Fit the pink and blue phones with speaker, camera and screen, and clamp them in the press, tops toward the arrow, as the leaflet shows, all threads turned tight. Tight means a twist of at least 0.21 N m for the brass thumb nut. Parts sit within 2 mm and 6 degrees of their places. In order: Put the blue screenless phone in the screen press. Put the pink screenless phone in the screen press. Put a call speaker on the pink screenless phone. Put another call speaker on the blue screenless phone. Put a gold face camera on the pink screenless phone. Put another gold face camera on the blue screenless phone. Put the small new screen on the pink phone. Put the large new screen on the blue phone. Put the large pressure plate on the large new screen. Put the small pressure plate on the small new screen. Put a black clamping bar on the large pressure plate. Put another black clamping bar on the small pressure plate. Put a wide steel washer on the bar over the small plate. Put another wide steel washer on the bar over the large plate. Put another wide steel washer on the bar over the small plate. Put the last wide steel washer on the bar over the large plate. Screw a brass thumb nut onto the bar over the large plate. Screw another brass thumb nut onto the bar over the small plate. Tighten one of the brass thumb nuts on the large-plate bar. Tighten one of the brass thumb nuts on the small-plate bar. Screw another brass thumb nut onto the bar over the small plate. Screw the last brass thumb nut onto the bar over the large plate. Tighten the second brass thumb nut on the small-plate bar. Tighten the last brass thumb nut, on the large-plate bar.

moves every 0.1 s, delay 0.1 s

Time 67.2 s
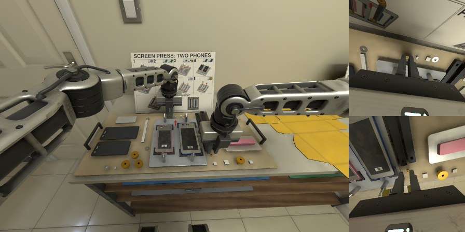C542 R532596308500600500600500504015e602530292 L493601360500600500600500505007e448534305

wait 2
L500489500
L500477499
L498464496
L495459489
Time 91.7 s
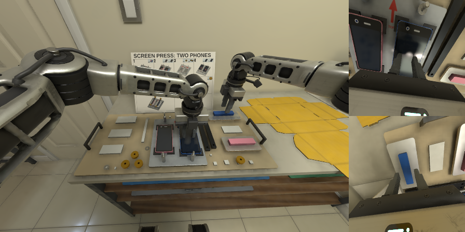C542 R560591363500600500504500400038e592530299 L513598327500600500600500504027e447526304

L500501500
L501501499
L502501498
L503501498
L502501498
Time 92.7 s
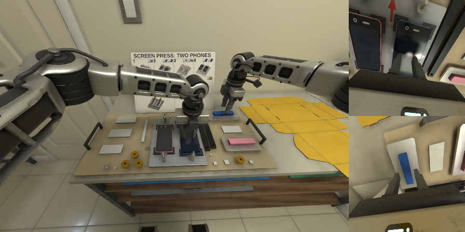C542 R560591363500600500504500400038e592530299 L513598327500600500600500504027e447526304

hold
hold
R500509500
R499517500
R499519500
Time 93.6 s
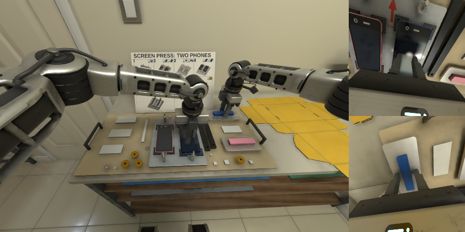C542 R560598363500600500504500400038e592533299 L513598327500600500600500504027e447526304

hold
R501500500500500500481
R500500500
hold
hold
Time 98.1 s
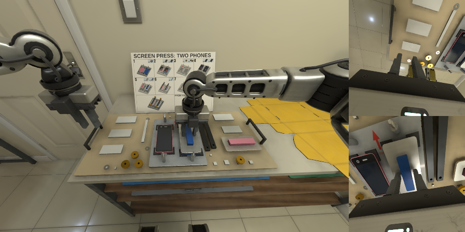C542 R513596327500600500600500504034e581530304 L433571315500600500600500504027e380518266

hold
hold
hold
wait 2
R501488500
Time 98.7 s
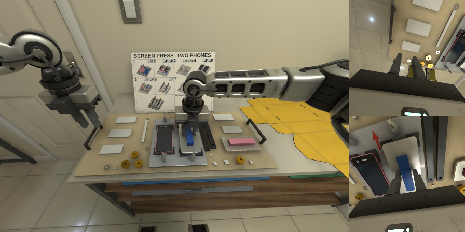C542 R513596327500600500600500504032e581530304 L433571315500600500600500504027e380518266

R504476499500502500506
R516470498500514500500
R531472495500528500500
R548482493500541500500
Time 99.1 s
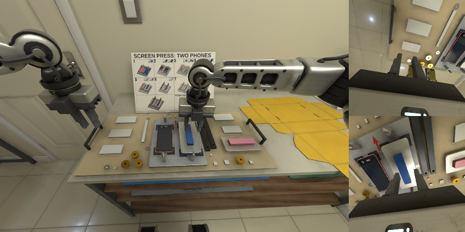C542 R518586326500600500600500490038e584526302 L433571315500600500600500504027e380518266

R558494492500551500500e547494469
R563500491499556500500
R563500491499556500500
R559502491499553499500
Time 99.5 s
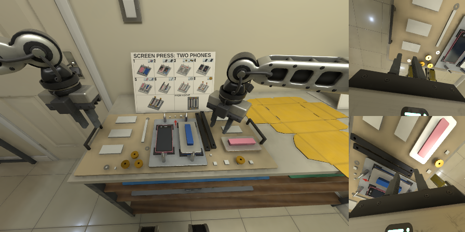C542 R542583323499600500566501425038e603524290 L433571315500600500600500504027e380518266

R552504492499549499500
R539511494500536500500
R526517496500522500500
R513518498500510499500
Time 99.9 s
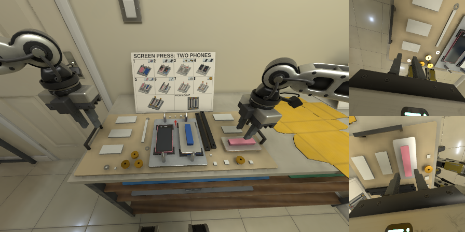C542 R562586320499600500510500401038e617527275 L433571315500600500600500504027e380518266

R505515500500503499500
R501509500
hold
hold
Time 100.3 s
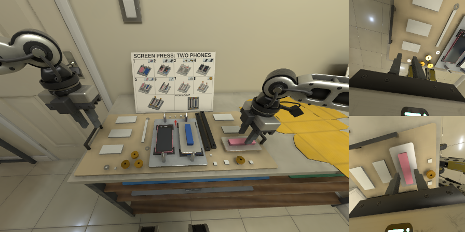C542 R565591320500600500505500400038e619530272 L433571315500600500600500504027e380518266

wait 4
R500509500
R500517500e499503502
R500519500e499502502
R500514501
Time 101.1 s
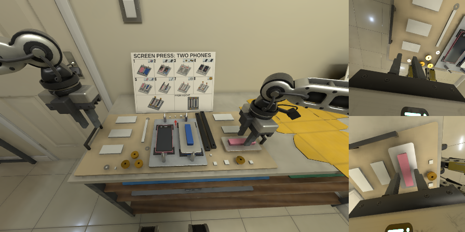C542 R565595320500600500505500400038e619531273 L433571315500600500600500504027e380518266

R500507500
R500502500
hold
hold
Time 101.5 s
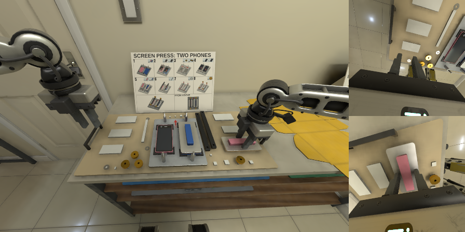C542 R565598320500600500505500400038e618531273 L433571315500600500600500504027e380518266

R500500500500500500481
hold
hold
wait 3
R500489500
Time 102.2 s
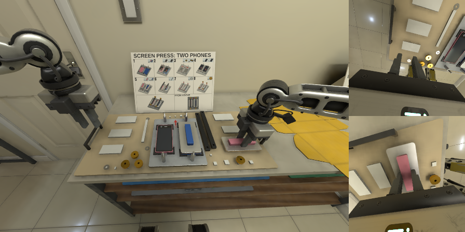C542 R565598320500600500505500400024e618531273 L433571315500600500600500504027e380518266

R499476500
R494462501
R486456501500496500500
R469465503500482500500
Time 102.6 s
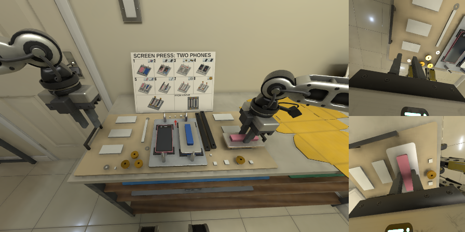C542 R564590320500600500505500400024e618529273 L433571315500600500600500504027e380518266

R453481505500469500500e474486533
R443493505500464500500e466489539
R440497505500464500500e459492540
R439499505500464500500e457495537
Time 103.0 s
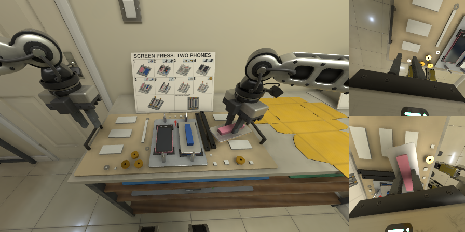C542 R546580321500600500541500409024e608523285 L433571315500600500600500504027e380518266

R439499505500464501500e453498534
R439500505500464501500e450499530
R440500505500465501500e447499526
R440499505501465500500
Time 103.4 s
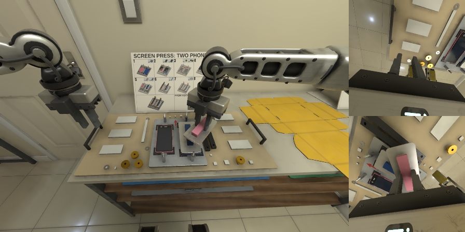C542 R520580323500600499582499443024e588522300 L433571315500600500600500504027e380518266

R441500505501465500500
R449508505500468501500
R459516504500473501500
R475524503500485501500
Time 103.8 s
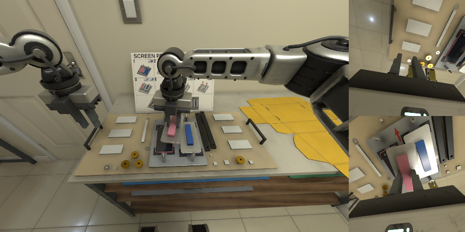C542 R496581325501600500600499490024e565523307 L433571315500600500600500504027e380518266

R489527502501495500500
R498524501
R500516500
R501507500
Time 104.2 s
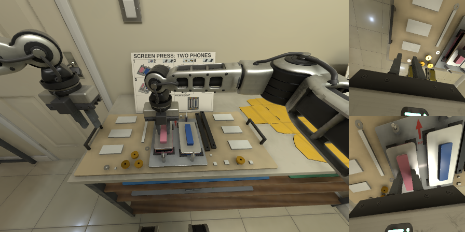C542 R488592326500600500600500505024e558529309 L433571315500600500600500504027e380518266

hold
hold
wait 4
R500501500
R500502500
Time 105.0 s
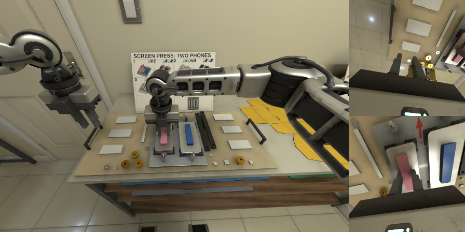C542 R489594326500600500600500504024e558530309 L433571315500600500600500504027e380518266

R500503500
R500503500
hold
hold
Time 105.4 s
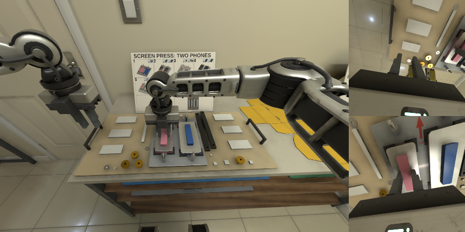C542 R488595326500600500600500504024e558531309 L433571315500600500600500504027e380518266

R500499500
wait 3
R500500500500500500510
R500500500500500500508
hold
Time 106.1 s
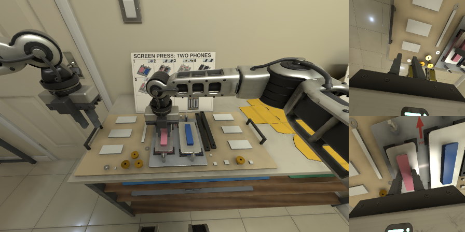C542 R488595326500600500600500504034e558531309 L433571315500600500600500504027e380518266

hold
hold
hold
R500489500
R503478501
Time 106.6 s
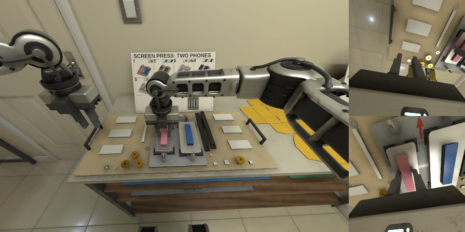C542 R489595326500600500600500504032e558531309 L433571315500600500600500504027e380518266

R517471506
R533472511
R547482516
R555493518
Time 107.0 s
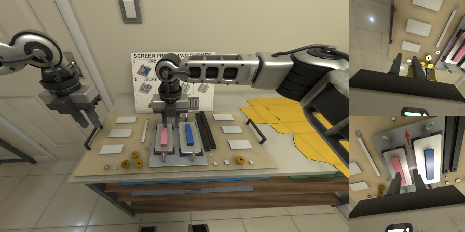C542 R498584329500600501600500504032e565526308 L433571315500600500600500504027e380518266

R559500519
R559501520
R555504519
R549509516
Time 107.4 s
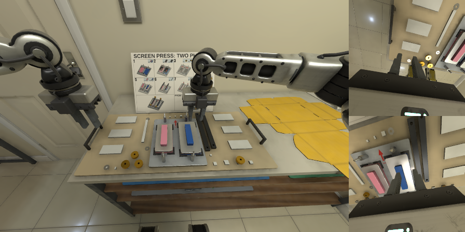C542 R523583338500600500600500504032e584526303 L433571315500600500600500504027e380518266

R534518511
R520525507
R508523503
R503516501e499504501
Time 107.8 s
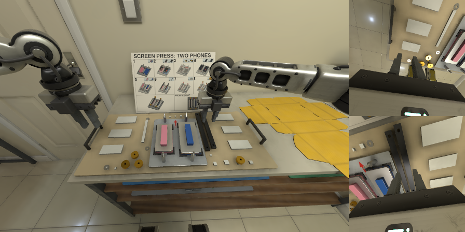C542 R536591342500600500600500504032e593530298 L433571315500600500600500504027e380518266

R500508500
hold
hold
R500500500
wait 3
R500508500
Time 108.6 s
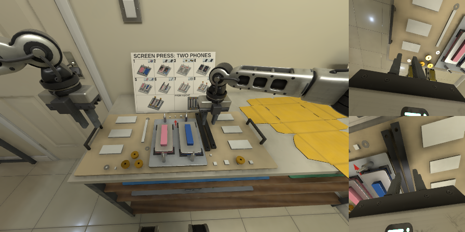C542 R536594342500600500600500504032e593531298 L433571315500600500600500504027e380518266

R500514500
R500515500
R500511500
R500507500
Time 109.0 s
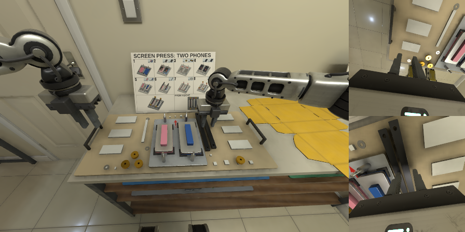C542 R536599342500600500600500504032e593534299 L433571315500600500600500504027e380518266

hold
hold
hold
R500499500500500500481
hold
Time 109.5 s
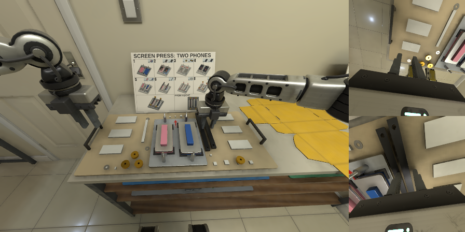C542 R536600342500600500600500504032e593534299 L433571315500600500600500504027e380518266

hold
hold
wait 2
R500491500
R500480500
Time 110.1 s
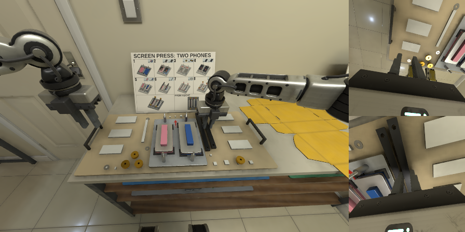C542 R536600342500600500600500504017e593534299 L433571315500600500600500504027e380518266

R498467499
R494461495
R481466487
R468477479
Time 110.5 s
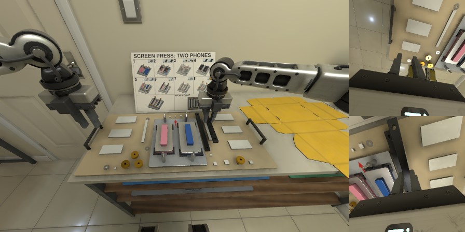C542 R535588341500600500600500504017e593529298 L433571315500600500600500504027e380518266

R463489476
R466496477e483494508
R472501481e484495507
R477503485
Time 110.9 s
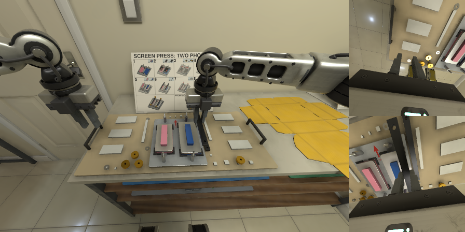C542 R521582332501600500600499504017e586526301 L433571315500600500600500504027e380518266

R484505490
R491506495
R497505498
R499502499
